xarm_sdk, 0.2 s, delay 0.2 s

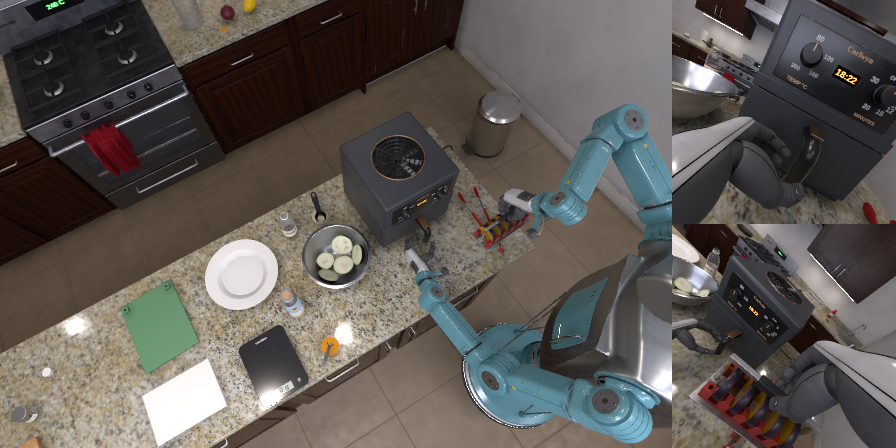R 409 -156 307, 0 0 -100, 89 -45 0, 8, tips 14 35 124, 21 58 125, 4 59 125. L 599 -56 87, 2 -94 -34, -100 -3 0, 38, tips 15 -20 124, 21 -73 125, 4 -73 125. Base. Camera 484 526 1418, 28 -33 -90, -85 -52 -8
right.set_servo_cartesian([409.1, -155.8, 307.0, -179.9, 0.3, 63.4])
right.set_gripper_position(74)
right.move_thumb(14.3, 34.8, 124.0)
right.move_index(20.7, 57.7, 125.1)
right.move_middle(4.5, 58.7, 125.5)
left.set_servo_cartesian([599.1, -56.4, 87.4, -180.0, -69.9, -88.6])
left.set_gripper_position(337)
left.move_thumb(14.7, -19.9, 124.0)
left.move_index(21.0, -72.7, 125.2)
left.move_middle(4.2, -73.4, 125.1)
base.move(0.0, 0.0, 0.0)

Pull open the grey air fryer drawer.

right.set_servo_cartesian([408.7, -155.6, 309.0, -179.9, 0.3, 63.5])
right.set_gripper_position(0)
right.move_thumb(16.6, 59.7, 113.1)
right.move_index(19.5, 42.0, 118.2)
right.move_middle(5.4, 48.6, 120.4)
left.set_servo_cartesian([599.9, -78.2, 80.9, -179.8, -69.8, -89.2])
left.set_gripper_position(241)
left.move_thumb(14.8, -24.7, 124.0)
left.move_index(21.0, -66.5, 125.2)
left.move_middle(4.2, -65.5, 125.1)
